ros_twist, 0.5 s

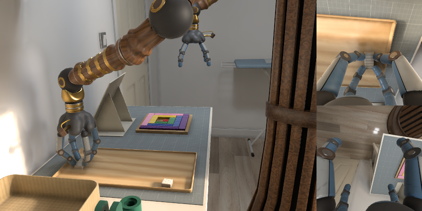R 635 -237 248, 0 0 -100, 0 100 0, 195, tips 0 -110 179, 109 0 179, 0 109 179, -109 0 179. L 413 617 30, 0 0 -100, 7 100 0, 38, tips 0 29 179, 29 0 179, 0 -29 179, -29 0 179. Base. Camera -465 1013 490, 72 -63 -29, -67 -74 -4

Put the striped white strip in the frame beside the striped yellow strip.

right_twist: {linear: {x: 0.000, y: 0.000, z: 0.000}, angular: {x: 0.00, y: 0.00, z: 0.00}}
right_gripper: {position: 0.195}
right_thumb: {thumb_x: 0.000, thumb_y: 0.000, thumb_z: 0.000}
right_index: {index_x: 0.000, index_y: 0.000, index_z: 0.000}
right_middle: {middle_x: 0.000, middle_y: 0.000, middle_z: 0.000}
right_ring: {ring_x: 0.000, ring_y: 0.000, ring_z: 0.000}
left_twist: {linear: {x: 0.000, y: 0.001, z: 0.009}, angular: {x: 0.00, y: 0.00, z: 0.00}}
left_gripper: {position: 0.019}
left_thumb: {thumb_x: 0.000, thumb_y: -0.003, thumb_z: -0.001}
left_index: {index_x: -0.006, index_y: 0.001, index_z: -0.001}
left_middle: {middle_x: 0.001, middle_y: 0.006, middle_z: -0.002}
left_ring: {ring_x: 0.007, ring_y: 0.001, ring_z: -0.002}
cmd_vel: {linear: {x: 0.000, y: 0.000}, angular: {z: 0.000}}
